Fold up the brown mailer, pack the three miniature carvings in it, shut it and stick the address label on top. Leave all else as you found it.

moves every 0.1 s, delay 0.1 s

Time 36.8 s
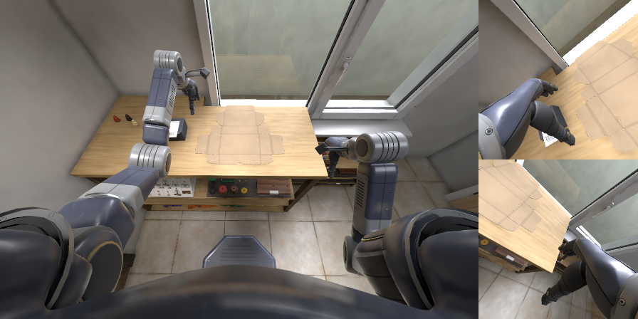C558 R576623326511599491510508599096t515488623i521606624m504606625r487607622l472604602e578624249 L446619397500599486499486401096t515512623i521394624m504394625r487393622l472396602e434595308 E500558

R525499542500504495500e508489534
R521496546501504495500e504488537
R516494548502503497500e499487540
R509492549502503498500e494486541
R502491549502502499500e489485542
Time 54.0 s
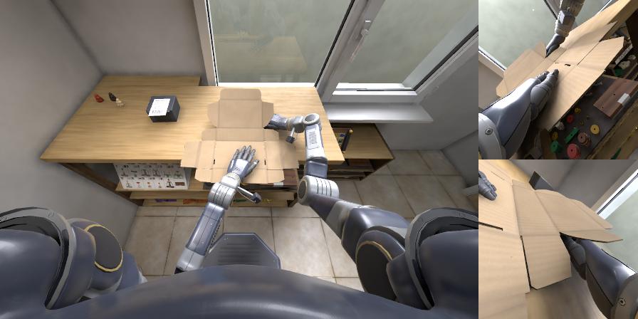C558 R530655388470593522425462555028t556604574i526641600m505653602r482645597l461620589e553614291 L501656330512594533466535413033t556396574i526354594m504343598r482353594l460377586e455626220 E500558

R496483492500483499500 Li502501499m502506507r500503504l499500497
R496482490499482498500 Li501502501r500504505
R496482487498482496500 Li501503503m502508509l499500497
R497480482498483495500 Lm502508509r500505506l500500499
R497484477498483494500 Li500503504m502509509l501500501
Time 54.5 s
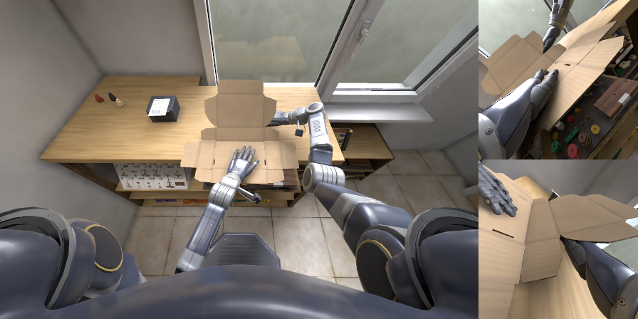C558 R528647383468594511411466531027t554605575i526641600m505653602r482645597l461620589e556606298 L501656330512594533466535413032t556396574i528355592m504343598r482353595l459377583e455626220 E500558

R496491474499483494500 Li500503504m502509509l501501503
R495499473500484497500 L501511496i500503505m502509509
R494508473502486500500 Lm502509508r500504504l500501502
R494515476507489503500 Li499503505m502507506l500499500
R495519480513492505500t506497500 Lm502507506r500504504l500499500
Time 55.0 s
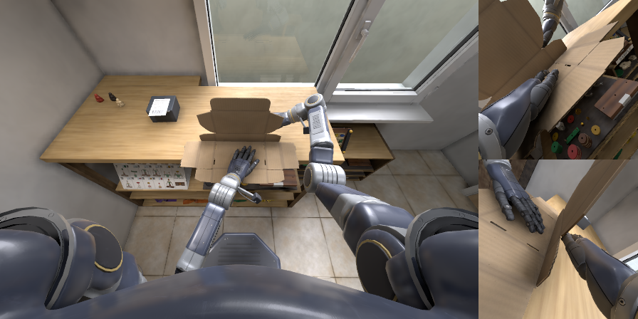C558 R527644370472596502404472504026t550606574i526641600m505653602r482645597l461620589e557607297 L501656331512593534466536413032t556396574i528356594m504344600r482354596l460378585e455626220 E500558

R497516486512495504500t507497501 Lm502507506r500507507
R498509494506498502500t510496501 Li499504505r501508508
Rt513495502 Li500504506m502508507l500499499
Lm502508508r501507507
Rt515493503 Li500505507m502508509
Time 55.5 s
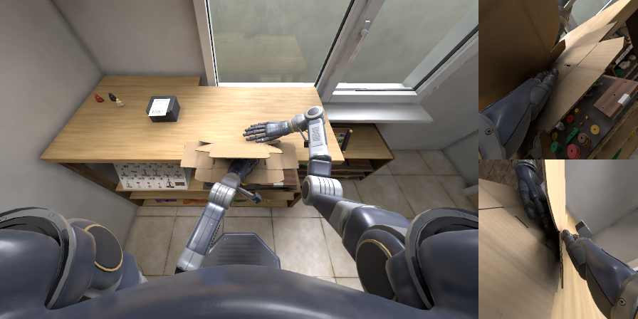C558 R525648365465593512407465493024t546608572i526641600m505653602r482645597l461620588e556613291 L501656331512594533466535413032t556396574i527354594m504345597r482354595l460377585e455626220 E500558

Rt516492503 Li500507508m502508510r501508509
Rt517492504
Rt521490504 Li500508509m502509510
Rt522489504 Li499507507r501508508
Li499507507m501509510r502508509
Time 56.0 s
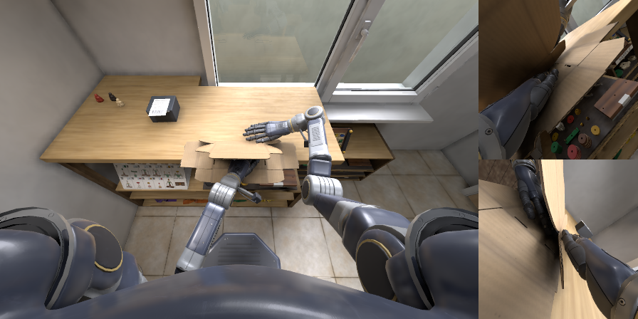C558 R525648365464593511407465493025t548607572i526641600m505653602r482645597l461620588e556613291 L502656331512593533466536413031t556396574i527355595m505345599r482354596l460376584e455626220 E500558

Rt522488504 Lm501509511r502509509
Rt523487504 Li499507507m501510511
hold
Rt524486503 Li499506507m501510511r502509509
R501504499501500497500t525486503 Li499507508m501510511
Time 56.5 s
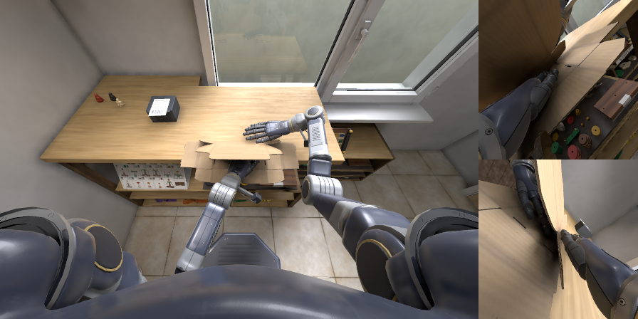C558 R525647366464593511407465494026t549606574i526641600m505653602r482645597l461621588e556613291 L502655331512593534466536413030t556396574i527356596m505346601r482356597l460376584e455626220 E500558

R503499504495503495500t525486503 Li499506507r502508508
R506495508492506494500t525485502 Li499507507r502509509
R507493511493508494500
R506493513496511496500
R505494515499514498500t507495500
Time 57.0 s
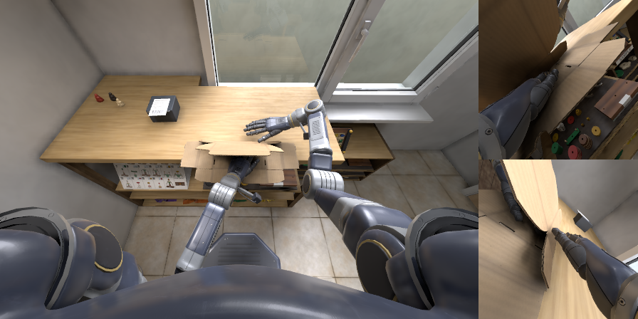C558 R527645369471596502405471506037t570595576i526641600m505653602r482645597l461621588e556610295 L502655331512593534466536413030t556396574i527357597m505346601r482356598l460376584e455626220 E500558

R505496517501515500500t499499501
R504498520502515502500t495503500
R502499516502511503500t495503500 Li499506507
R500500507501505501500t492506499
Rt490507499 Lm501510510
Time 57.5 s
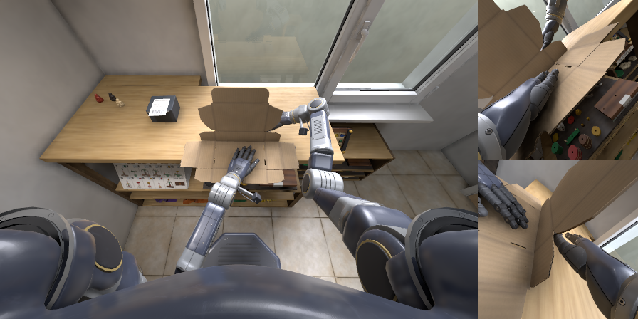C558 R529643378471595509410470530038t571594577i526641600m505653602r482645597l460621588e556610295 L502655331512593534466536413030t556396574i527357597m505346602r482356598l460376584e455626220 E500558

R500500500501500500500t489507499 Li499506506
Rt490505500 Li499506507
Rt493504499 Li499506506
Li499505505
Li499506507r501508509
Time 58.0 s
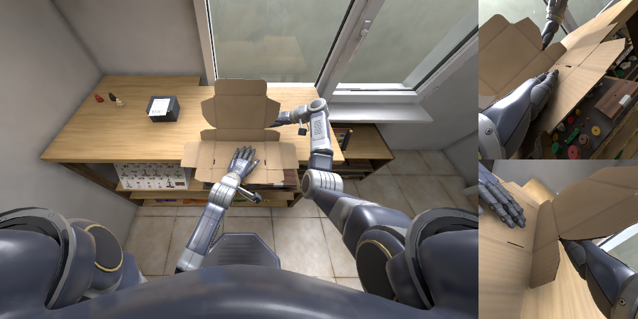C558 R529643378471595510410470531029t557603576i526641600m505653602r482645597l460621588e556610295 L502655331512593534466536413030t556396574i527357597m505346602r482356598l460376584e455626220 E500558

Li499505505
R512499501500501500500 Lm500510510r501507508
R532498502500504499500t501500500 Li499505504
R545498503499505498500 Lr502508509
R548498503499505499500t501500500 Li499504504m501510509r502507507
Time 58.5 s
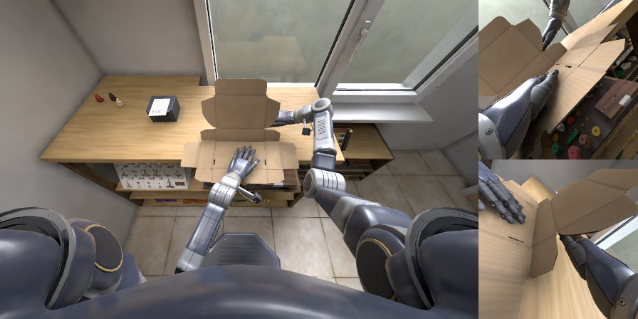C558 R536643379472595511411470534028t556604575i526641600m505653602r482645597l460621588e558610295 L502655331513593534466536413029t556396574i527357598m504347602r482356599l460376584e455626220 E500558

R544496500499506498500t499500500 Li499504503r502506506
R538494495498507496500 Li500503502
R526491489497509495500l500499500 Li500502501
R513488483495512493500 Li500501500m501510509r502505504
R504486478494514492500 Li500500498r502504504
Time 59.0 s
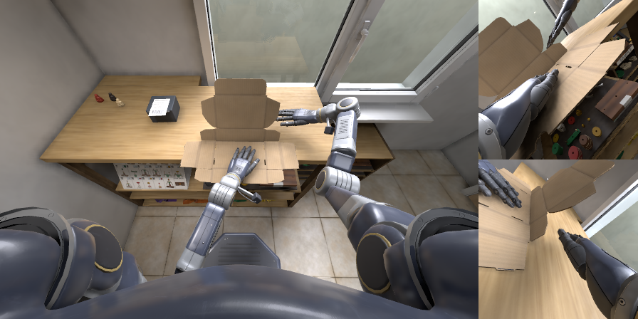C558 R558640377478597511415476546029t555604575i526641600m505653602r482645597l461621588e565609293 L501655331512593535466537413029t556396574i527358599m504348603r482357600l460376584e455626220 E500558

R500486477494514492500l499504495 Li500499497r502504503
R500486476494514492500 Li500499496m501510510r502504503
R501485477495514492500 Li500498496r502504503
R501489483496510495500 Li500498495m501510511r502510508
R500495492498505498500 Li500498496m501510511r502506505
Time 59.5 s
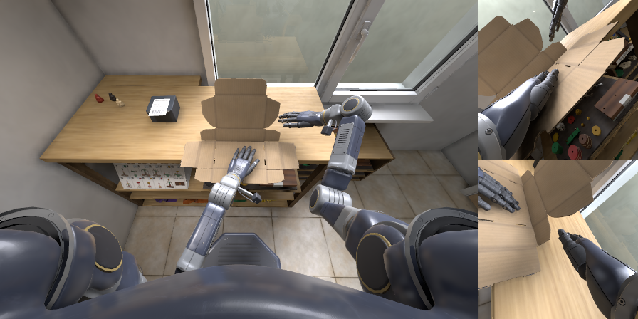C558 R560632364495600504428494569029t556604575i526641600m505653602r482645597l460620588e562618283 L501655331512593534466536413031t556396574i527355594m504346600r483355597l460376584e455626220 E500558

Li500502502m501511512r502507506
Li500502504m501512513
Li500502505r501509508
Li500499499r501508507
Li500502503r501507507
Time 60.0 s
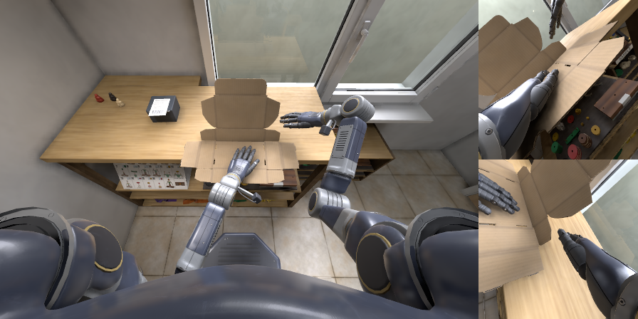C558 R560631362497600503431496572029t556604575i526641600m505653602r482645597l460621588e561619282 L501656331512593534466536413032t556396574i527355594m505345600r483355596l460376584e455626221 E500558

R500501501
Lr501506507
Li500503504r501507508
hold
Li500504504m501513513r501508509
Rl500500499 Li500504504r501509510
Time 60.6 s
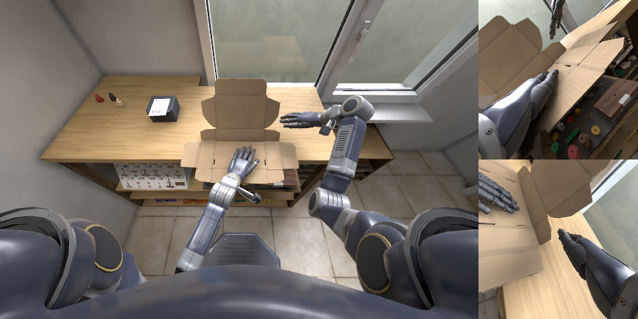C558 R560632363497600503431496572029t556604575i526641600m505653602r482645597l460621588e561619282 L502655331512593534466536413032t556396574i527355595m504345600r483355596l460376584e455626220 E500558

Rt516489504i499500499m500499501r500500501 Lr501508509
Rt530460518i498498501m500494504r501498502l501500499 Lm501514513r501508509
Rt521427534i496492505m499487506r503493505l503502498 Li500503504r501507508
Rt484402537i496494503m499482505r504491505l506504496 Lm500514513r500506507
Rt440401519i497492503m500484501r504492503l507505495
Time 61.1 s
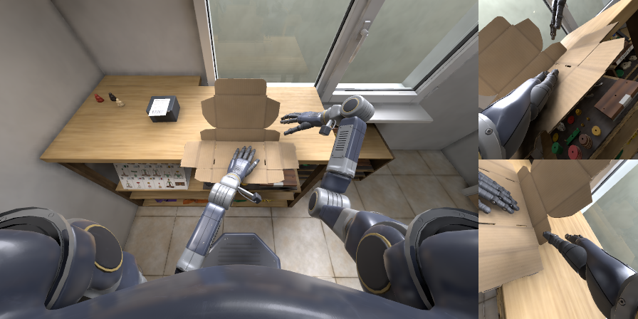C558 R560632363497600503431496572058t583569592i524638604m504646607r484642600l462619590e561619282 L501655331512593534466536413030t556396574i527356596m504346601r483356598l460376584e455626220 E500558

Rt437429500l505505494 Lr500506506
Rt460463490m500497499r501496501 Li500504504m501514513r501507507
Rt484485491r500497501
Li501503503r501506506
Rt497501500i500498503m500498503r500497503l502497503 Li501503503m501514513
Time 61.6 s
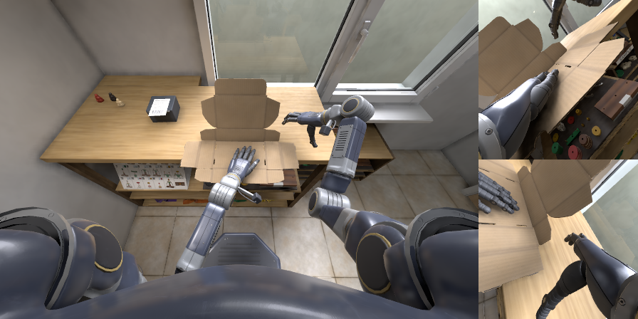C558 R560632363497600503431496572096t519466610i521630607m504630608r487632604l469624585e561619282 L502655331512593534466536413030t556396574i527356597m504347602r482356598l460376584e455626220 E500558

R495502500499499499500t498510507i500489509m500489509r500489509l502491510
R490504500498499498500t499512509i500488510m500488510r500488510l502493507
R488505500498500498500t499511507i500486510m500488509r500487509l501489509 Li500504504
R487505499t500507504i500487508m500488508r500488508l500489508 Lr500505505
R487504498499500499500t500504502i500488507m500488507r500488507l500491507
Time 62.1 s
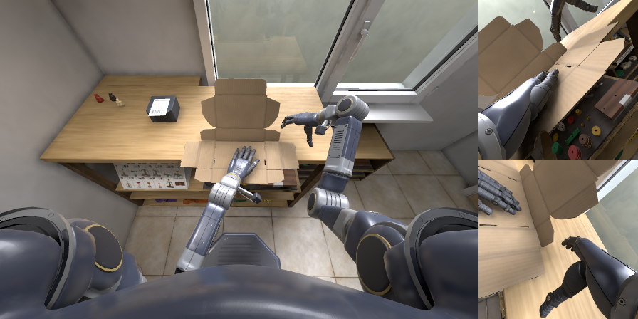C558 R557633363499600501431499572096t515475616i521618617m504619618r487619614l472614595e560619282 L502655331512593534466536413030t556396574i527356596m504346602r483356598l460376584e455626220 E500558

R487503498t500503502i500494503m500495503r500496503 Li500504505
R487502498t500503502i500496502m500495502r500495503 Lm501515514
R487501497t500506504
R490500488500502500500t500504503i500501500m500499500
R492501476500504500500t500509502i500493502m500496501r500499500
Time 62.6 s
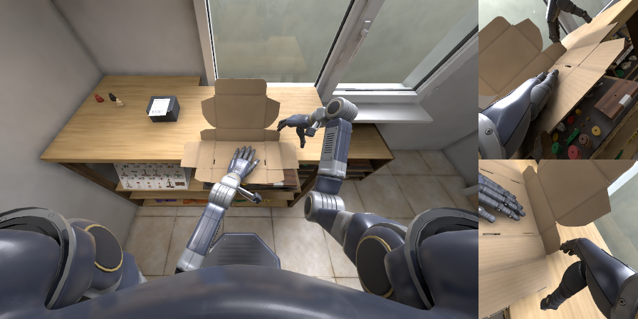C558 R550635362500600500431500572096t515482620i521607624m504607624r488608621l472605602e558621281 L502655331512593534466536413030t556396574i527356597m504346602r482356598l460376584e455626220 E500558

R491501471500505500500t500503501i500499501m500500501 Lr500504505
R488501471500505500500t500508502i500497501m500499500
R483502473500505500500t500499500i501503499m500501500
R479504477499506500500t500499500 Lr500504504
R476505482499506500500 Lr500503504
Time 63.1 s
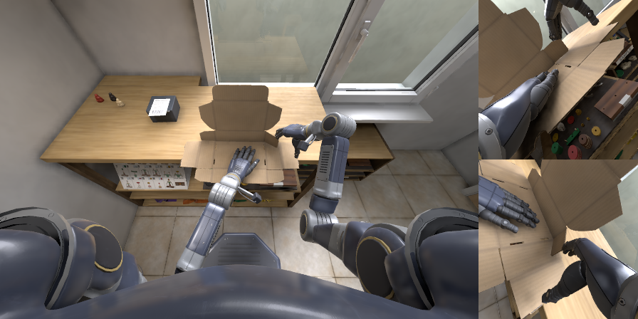C558 R544635348500600501438500578096t515491624i520605624m504606625r488607621l472605602e553627267 L502655331512593534466536413030t556396574i527356597m504346601r482355598l460376584e455626221 E500558

R473505487500506500500
R470505492500506500500 Lr500503503
R470505497500506500500 Lm501515515r501508507
R480503500 Lr501508508
R492501501500501500500 Lr500503503
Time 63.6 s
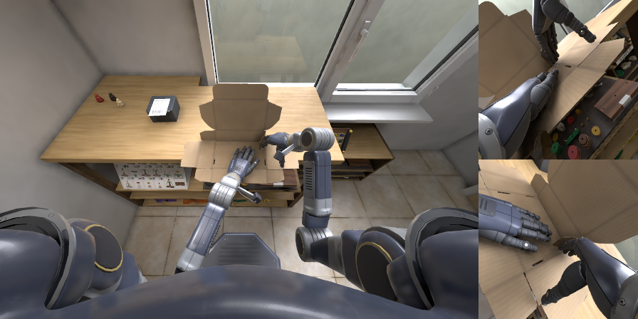C558 R529638341500600500448500585096t515487623i521606624m504606625r488607621l472605602e549630258 L502655331512593534466536413030t556396574i527356597m504347602r482356598l460376584e455626221 E500558

Li500504504m501514513r500503501
Ri501500500 Lm501515514
Ri501498500 Lm501515513r500503501
Ri501497501 Li500504504m501515513r500504503
Ri500497501 Lr500501501
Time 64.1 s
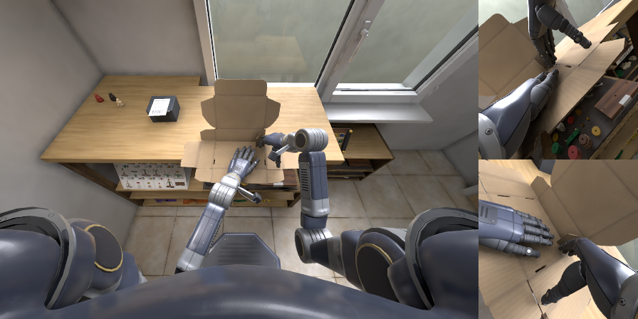C558 R527638342500600500449500586096t515487623i522605624m504606625r488607621l472605602e549630258 L502655331512593534466536413030t556396574i527357597m504346602r483356597l460376584e455626221 E500558

Ri499500500 Lm501515514r500501501
Ri499502500 Lr500501501
Ri499503499 Lr500501501
R504493494501498501500t500501500l500499500 L499507496
R512479485503494502500 L499497496m501516515
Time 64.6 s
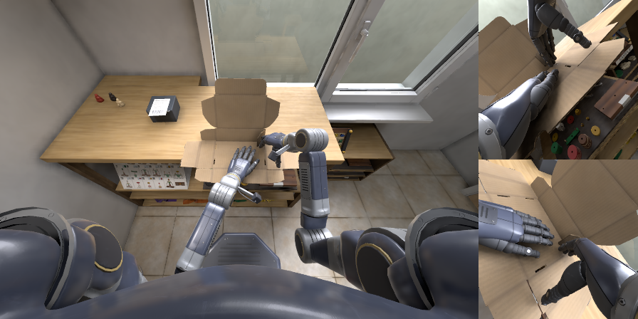C558 R527638342500600500449500586096t515487623i521605625m504606625r488607621l472605602e549630258 L502655331512593534466536413031t556396574i527356596m504346601r482355596l460376584e455626221 E500558

R517471483506491504500t500502500i501500500m500499500r500497500l500498501 L500487496i500505505m501516515r500501502
R518471488508489506500t500502501i501502499m500497500 L500481497i500504504r500500502
R517476495508489507500t500506502m500499500r500495500l500498502 L495483491496503501500i500498498m501510509r500499501
R515480500506488506500t500510503i500501500m500499501l500498502 L486491481498509500500i500496496m500506505e503494482
R514484503505487504500t500505500i500500499m500495500r500496500l500501500 L480497473500514499500i500496496m499489491e504488469
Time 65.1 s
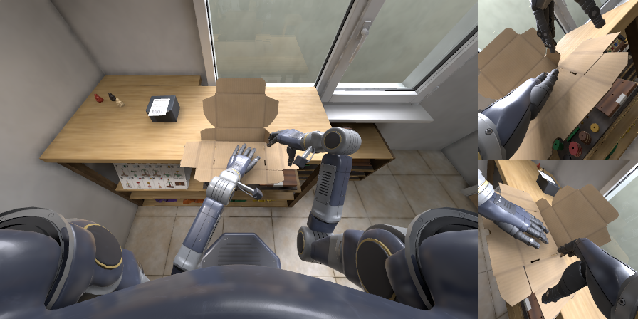C558 R535625336490599511436485576096t515490624i521599626m504604625r488603621l472603603e550630257 L501648329511595528464530412020t556396574i527361601m505361616r482355598l460376584e453627223 E500558

R514489507503486502500t500502500m500495500r500497500l500499501 L475498470500515499500m499485486r500499498e497488470
R514493510501484501500t499501499i500498499r500496500l500496502 L474498469500516500500i500499499e493489475
R514494511500483500500t499500500i500500499r500497500 L474499469501516500500
R512495510499486500500t500510501i500495501m500497500 L474500469501516500500m500498497r500499498
R506497505500492500500t500501500i500498500m500496500 L474499469500516499500
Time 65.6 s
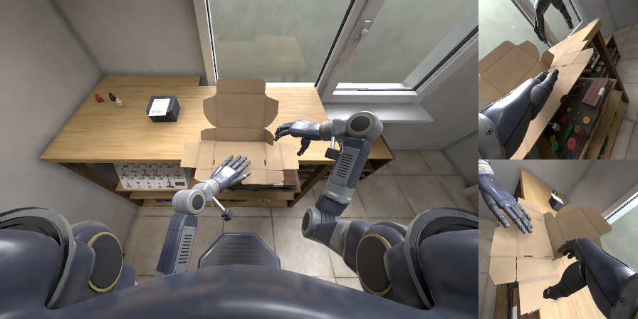C558 R543619340483598512418479553087t515497625i521598625m504600625r488597621l472597606e556625270 L488647313520595525441532426029t556396574i527357597m504348603r483357600l460376584e452621207 E500558

R501499501t500508501i500494501m500498500 L477499473500514499500
R500500499500500500500t500496499i500501500m500499500 L487499484500508500500
hold
Rt500495499
hold
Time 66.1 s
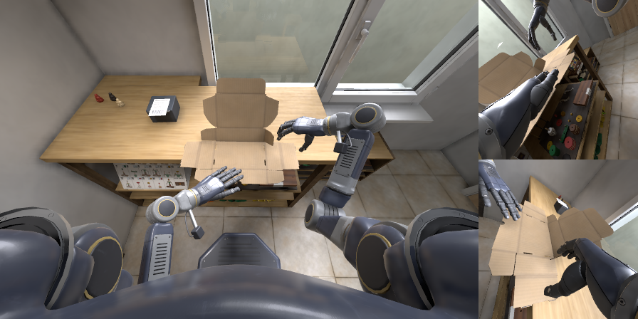C558 R545619342482598510414479547081t515500625i521595626m504597625r488597621l472596607e558624274 L480646302525594522428533439030t556396574i527357597m504347602r483358601l460376584e451618202 E500558

hold
hold
R499499498
R499499498
hold
hold
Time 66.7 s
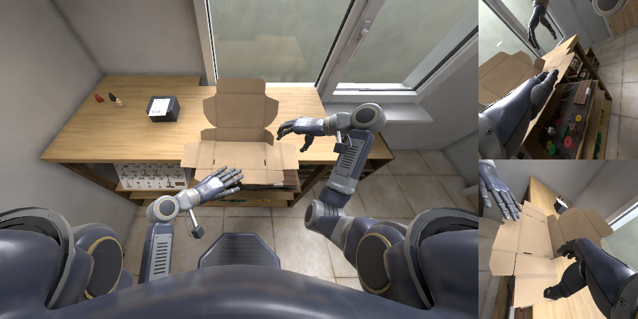C558 R544619341482598510415479548083t515498624i521596626m504597625r488597621l472596607e558624274 L480646302525595521428532439030t556396574i527357597m504347602r483358601l460376584e451618203 E500558

B498500500
B487500500
B473500500
B463500500
B463500500
B474500500
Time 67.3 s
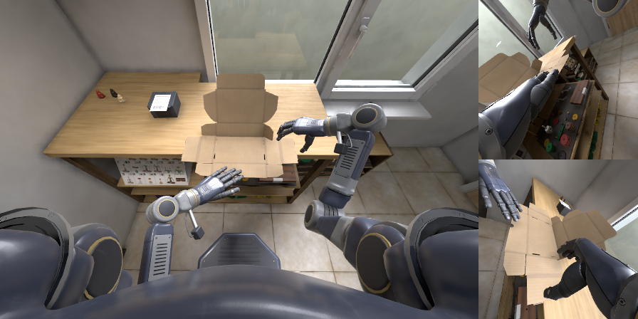C558 R544619340482598510415479548083t515498624i521596626m504597625r488597621l472596607e558624272 L480646301525595521428532438030t556396574i527357597m504347602r483358601l460376584e451617201 E500558

R499502504
hold
hold
hold
hold
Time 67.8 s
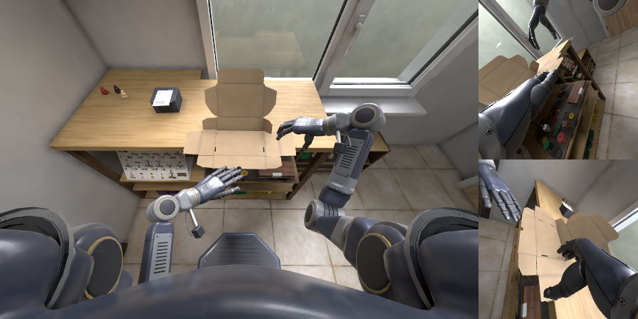C558 R544619341482598510415479548083t515498624i521596626m504597625r488597621l472596607e558624273 L480647302525595521428532438030t556396574i527357597m504347602r483358601l460376584e451618202 E500558

hold
hold
hold
hold
hold
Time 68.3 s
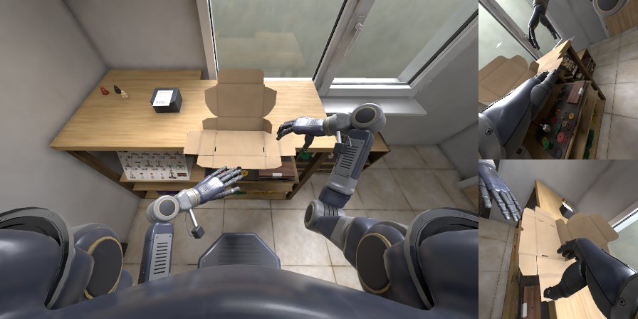C558 R544619341482598510415479548083t515498624i521596626m504597625r488597621l472596607e558624274 L480646302525595521428532439030t556396574i527357597m504347602r483358601l460376584e451618203 E500558

R481505509499496496500 L507510499501500499500
R462512520497491492500 L514521499
R454515525497489491500 L512527500501500499500
R454515524497490491500 L508528502
R455514523497490491500 L507528503
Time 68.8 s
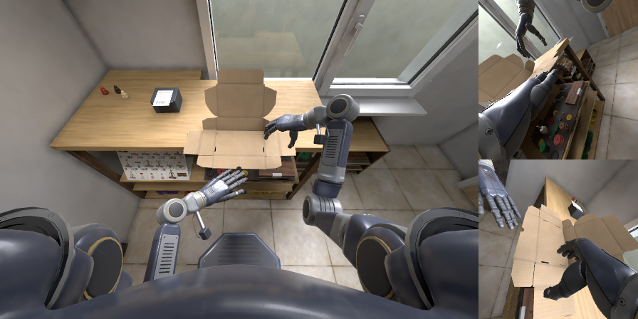C558 R532623349490599505408489539083t515498624i521596626m504597625r488597621l472596607e556621280 L484654303526594522428534439030t556396574i527357597m504347602r483358601l460376584e450617202 E500558

R457515524497490491500 L506525506
R466523524498492493500 L505516515
R477530521500495496500 L505507524
R488525513 L503501529
R497516504 L502499527
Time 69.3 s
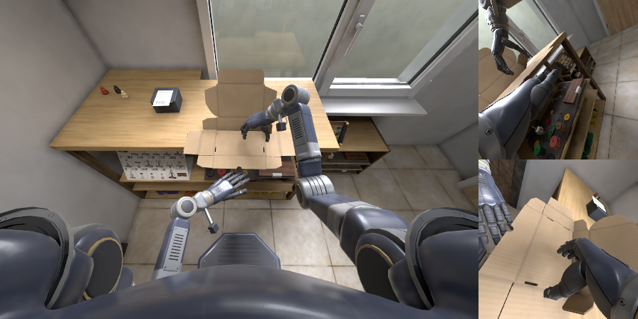C558 R513635361504600498403504524083t515498624i521596626m504597625r488597621l472596607e551613291 L488665310526594522428534439030t556396574i527357597m504347602r483358601l460376584e448622208 E500558

R500512499501500500500 L501498516
R501512498 L501497504
R501512498 L500490495
L501481492
Ri500500499 L502477493l500501501
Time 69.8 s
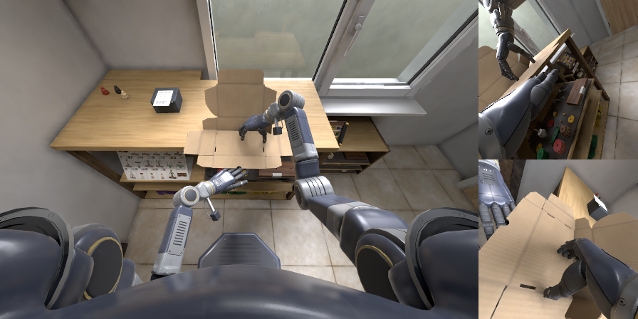C558 R512639364502600501403501524083t515498624i521596626m504596624r488597621l472596607e550614291 L488663317526594522429534439030t556396574i527357597m504347602r483358601l460376584e447625216 E500558

L503475494
Rm499500502 L505473499
L507474505l499498497
L508477511l500499498
L507480516l500498497
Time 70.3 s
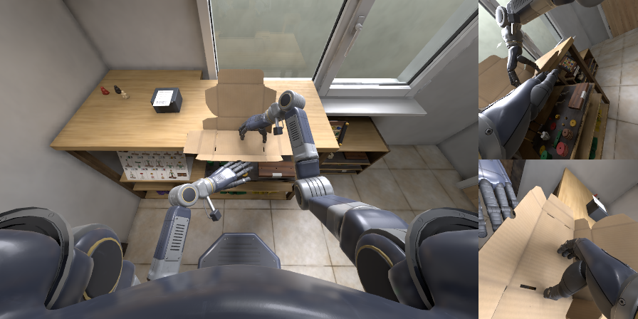C558 R512639364501600501403500524083t514498624i521596625m504595624r488597621l472596607e550614291 L491651315526594521429534438030t556396574i527357597m504347602r483358601l460380589e446625216 E500558

Rt501500500i499500501m499501502 L506485522r499497497
L504490526l499496495
L502497528r498495494l498494493
Ri501501500m501501502 L500503528r497495494l497494493
Ri501500500 L500510525r496496495
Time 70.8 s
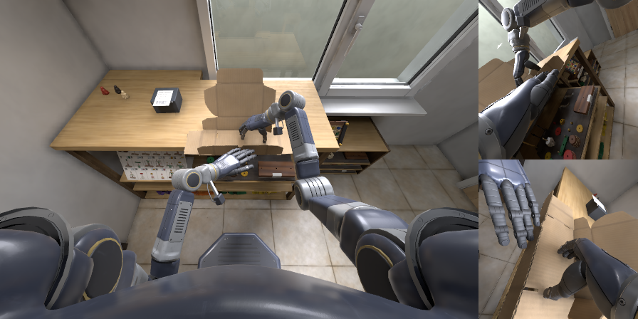C558 R512639364501600502403500524083t515498624i520596626m502596625r488597621l472596607e550615291 L493645326526594522428534439030t556396574i527357597m504347602r485358602l462380587e443630230 E500558

L500513522r495497495l499499499
Rm502502503 L499510514r494497495l500501502
hold
Rm503502502 Lr493499498
Lr493502501
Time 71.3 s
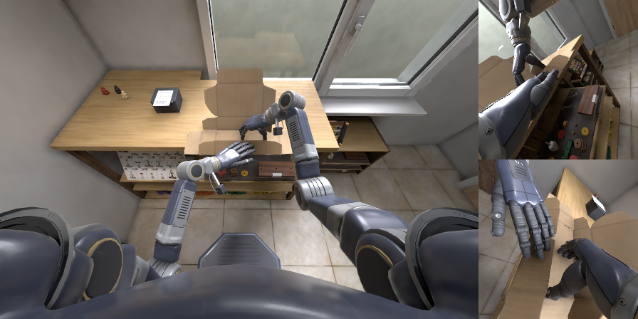C558 R512639364501600502403500524083t515498624i521596626m503596626r488597621l472596607e550615291 L494648334527593524428536440030t556396574i527357597m504347602r485353594l460376583e442631238 E500558

Lr493503503l500502502
Lr494504505
Rm503502502 Lr493502503l500502502
L498505501l500502503
Lr493503503l499501502
Lr494503504
Lr494504504
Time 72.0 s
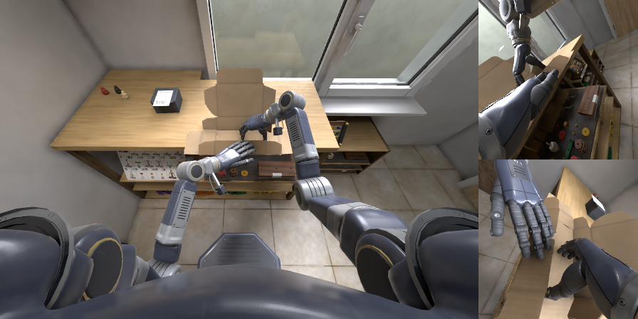C558 R512639364501600502403500525084t515498624i521596626m504596625r488597621l472596607e550615291 L494648334527593524428536441030t556396574i527357597m504347602r482352594l460377585e442631237 E500558

L498504502497499501500r494504505l500502502
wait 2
Lr494504504
Lr494505505
Rm503501501 Lr494504504
Lr494505505
L497504499l499500500
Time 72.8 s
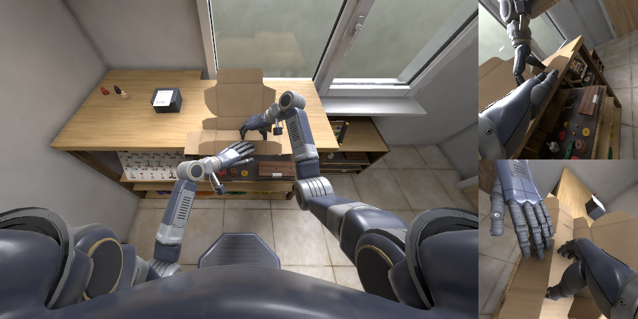C558 R512639364501600502403500525084t515498624i521596626m504596625r488597621l472596607e550615291 L494648334527593525428536441030t556396574i527357597m504347602r482354596l460378586e442631237 E500558

L497497485r494506506
L497490471
L495495462l501500499
Rm502502502 L490504462r498502502e514489458
L476505475498503501500r502499499l501499499e513492475
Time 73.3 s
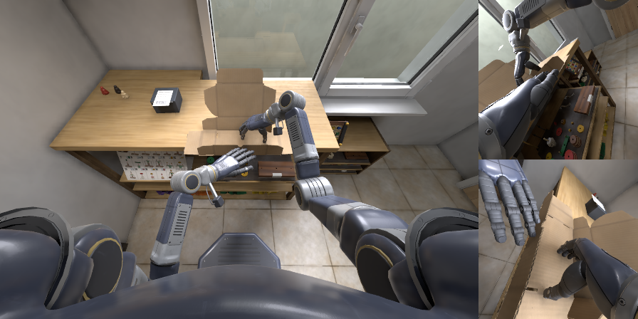C558 R512639364501600502403500525083t515498624i521596626m504596625r488597621l472596607e550615290 L492645321526594523428535440030t556396574i527357597m504347602r477359601l460378586e444629226 E500558

L463501490498507501500r505497497
L457499498498509501500r505496496
L455498500498508501500
L455497501498507502500
Rm502502502 L456495502498506502500r501500500
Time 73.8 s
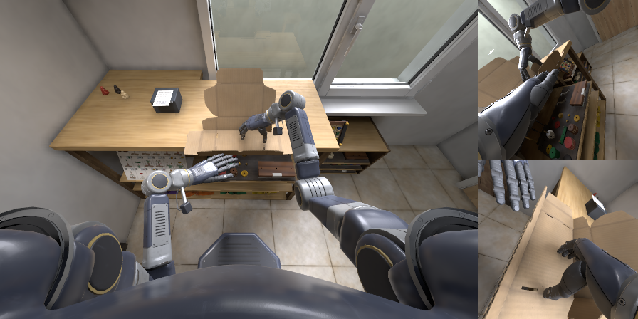C558 R512639364501600502403500525083t515498624i521596626m504596625r488597621l472596607e550615290 L472645317527595518421532448030t556396574i527357597m504347602r482355598l460377585e448628224 E500558

L459489506498502502500
L460485509498498502500
L461483511498496503500
L462482511498496503500
L462481512498496503500
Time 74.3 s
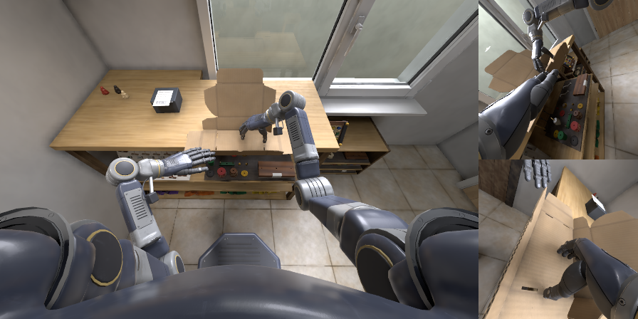C558 R512639364501600502403500525083t515498624i521596626m504596625r488597621l472596607e550615290 L449638321523596516420528447030t556396574i527357597m504347602r482356598l460377585e444631240 E500558

L465482511498496502500
L479489506499497502500
L493497501499499501500
hold
L501500500
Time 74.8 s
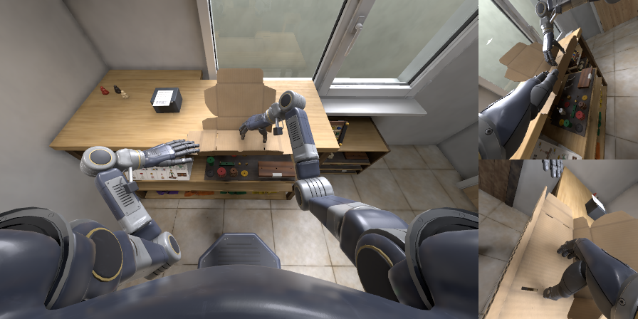C558 R512639364501600502403500525083t515498624i521596626m504596625r488597621l472596607e551615290 L438632324520597514422524443030t556396574i527357597m504347602r482356598l460377585e439631252 E500558

hold
hold
Rm501503503 L500500501
L500501501
Rm501503502
hold
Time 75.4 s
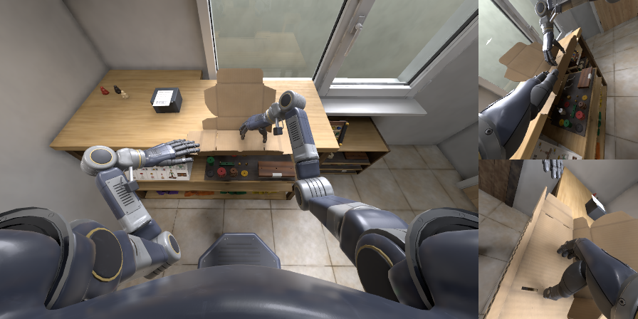C558 R512639364501600502403500525083t515498624i521596626m504596626r488597621l472596607e550615290 L438632325519597514422524443030t556396574i527357597m504347602r482356598l460377585e438630253 E500558

hold
Lt503502501i500501502m500500501
Lt518518511i498509510m500506506r500502502
Lt521547530i496521519m500521516r502511510l502503504
Lt500575544i495530522m500531519r503518515l505509510
Rm502504501 Lt457590540i496528517m500536515r504525517l509516515
Lt442573522m499523509r503525514l509515513
